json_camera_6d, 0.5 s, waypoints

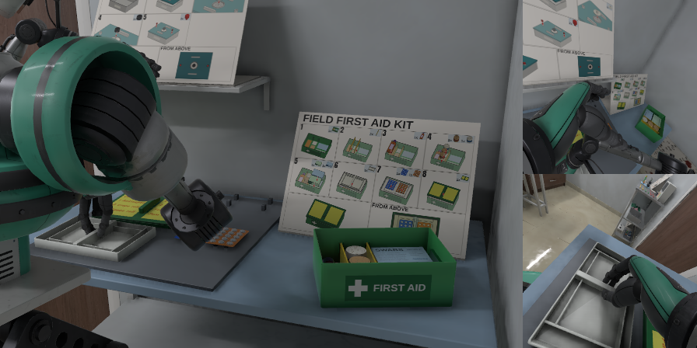R -375 128 1204, -6 99 11, -94 -10 34, 10, tips 15 35 125, 24 60 126, 6 60 126, -10 40 66, -21 39 59. L -261 -209 1098, 72 64 -25, -55 32 -77, 96, tips 15 12 123, 21 -106 124, 4 -106 125, -13 -107 122, -28 -104 102. Base. Camera 507, -1 -96 -29
{"right": {"position": [-0.375, 0.128, 1.204], "rotation": [-0.349, 0.077, -0.934, -0.935, -0.096, 0.341], "gripper": 0.010, "thumb": [0.015, 0.035, 0.125], "index": [0.024, 0.060, 0.126], "middle": [0.006, 0.060, 0.126], "ring": [-0.010, 0.040, 0.066], "little": [-0.021, 0.039, 0.059]}, "left": {"position": [-0.261, -0.209, 1.098], "rotation": [0.416, -0.696, -0.585, -0.554, 0.317, -0.770], "gripper": 0.096, "thumb": [0.015, 0.012, 0.123], "index": [0.021, -0.106, 0.124], "middle": [0.004, -0.106, 0.125], "ring": [-0.013, -0.107, 0.122], "little": [-0.028, -0.104, 0.102]}, "base": [0.000, 0.000, 0.000]}

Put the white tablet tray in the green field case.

{"right": {"position": [-0.374, 0.114, 1.201], "rotation": [-0.349, 0.077, -0.934, -0.935, -0.096, 0.341], "gripper": 0.000, "thumb": [0.017, 0.059, 0.115], "index": [0.022, 0.050, 0.122], "middle": [0.005, 0.047, 0.120], "ring": [-0.010, 0.040, 0.061], "little": [-0.020, 0.040, 0.055]}, "left": {"position": [-0.261, -0.209, 1.098], "rotation": [0.416, -0.696, -0.585, -0.554, 0.317, -0.770], "gripper": 0.096, "thumb": [0.015, 0.012, 0.123], "index": [0.021, -0.106, 0.124], "middle": [0.004, -0.106, 0.125], "ring": [-0.013, -0.107, 0.122], "little": [-0.028, -0.104, 0.102]}, "base": [0.000, 0.000, 0.000]}
